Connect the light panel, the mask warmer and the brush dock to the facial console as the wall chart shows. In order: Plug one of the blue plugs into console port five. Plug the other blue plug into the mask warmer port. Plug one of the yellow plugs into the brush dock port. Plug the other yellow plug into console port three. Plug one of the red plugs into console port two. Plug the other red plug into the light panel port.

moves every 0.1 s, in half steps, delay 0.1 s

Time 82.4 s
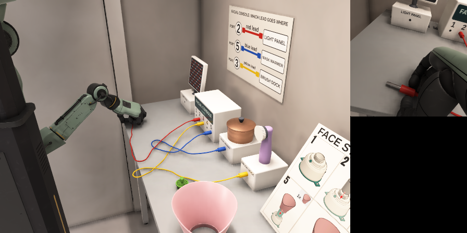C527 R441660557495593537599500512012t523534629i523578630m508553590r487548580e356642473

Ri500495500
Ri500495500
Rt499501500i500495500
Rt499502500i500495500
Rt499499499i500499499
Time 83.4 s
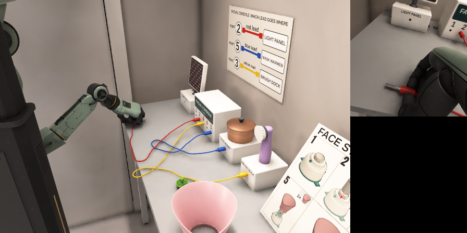C527 R441660557495593537599500512002t523540627i525569630m508552586r487548576e356642473

R500480500m500500496r500500497
R500478500t500504499i500496499m500500496r500501497
R500476500
R500482500m500500497r500501497
R500492500
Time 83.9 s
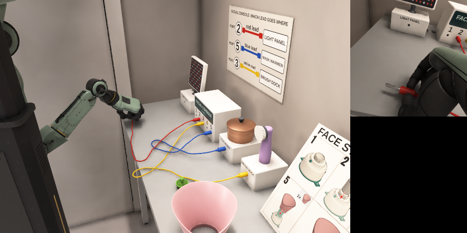C527 R441654557495593537599500512002t522540628i524569631m508552580r487549571e358642475

Ri501495498m500501498r500501498
hold
hold
R512480506500510502500t501507497i501494496r500501500
R524464513503524503500t502509496i502491495
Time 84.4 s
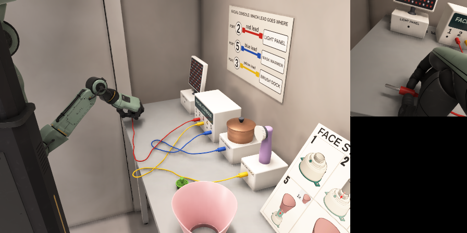C527 R441653557495593537599500512002t522540628i524568631m508553577r487551569e359642475

R536470521503538505500t502512495i502490494m500501499r500501499
R545486527504548507500t502513494i502488493
R550492530504554507500t502515493i503486492
R552494529502556508500t502516492i503485491m500500499
R552496531501556506500t502518491i501483489
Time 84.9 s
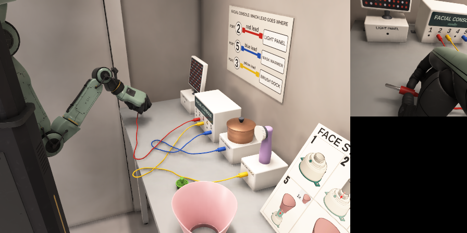C527 R453647563506591540595507469001t523541628i530567630m508554577r487552568e373639493

R550498531503558505500t504519490i498484490
R550498531503558505500
R550498531503556505500
R553500533503556505500
R555502533501556506500
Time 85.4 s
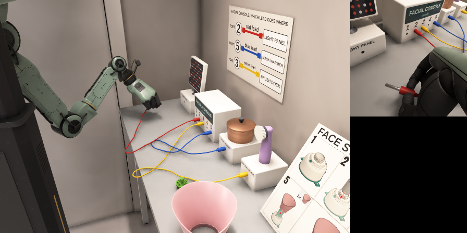C527 R467646571521591536567513427001t522541628i525567630m508554576r487552568e384632509

R552502531501550506500
R549504528501544506500
R551510523501534504500
R552514521500524502500
R545516516500512502500
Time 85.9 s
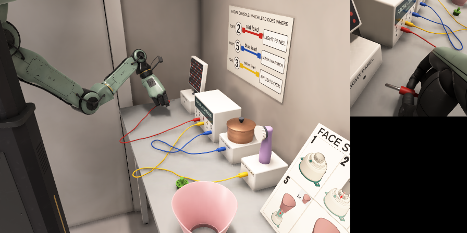C527 R484649579531592525526517405001t522541628i525567630m508554576r487552568e403613530

R533514511500504502500
R517508504
hold
R498500500t504518491i503485491
Rt503514494i502489494m500500499r500501499
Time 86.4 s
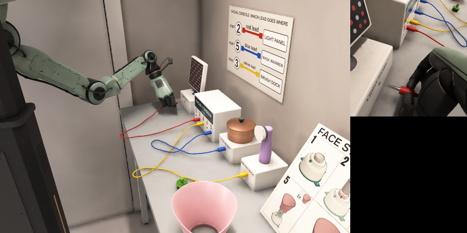C527 R490651581531592523521517404001t522541628i525567630m508554576r487552568e406609532

Rt503509496i501493496m500501498
Rm500500499
R502500500
R511502502500498500500m500500501r500499500
R520502506
